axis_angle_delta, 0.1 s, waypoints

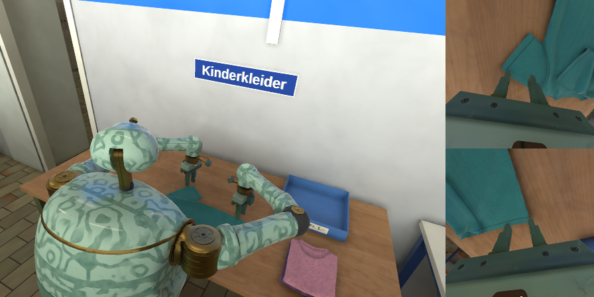R 509 -214 860, -10 0 -99, 98 -18 -10, 35. L 593 92 863, -11 2 -99, -99 11 11, 36. Base. Camera -277 -437 1665, 79 33 -51, 42 -90 6

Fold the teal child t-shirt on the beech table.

right position: 0.4 0.2 -0.8; rotation: 0.14 0.04 0.99 5.1
left position: 0.9 -0.7 -1.0; rotation: -0.07 0.05 -1.00 6.5
base: 0.0 -0.1 0.0
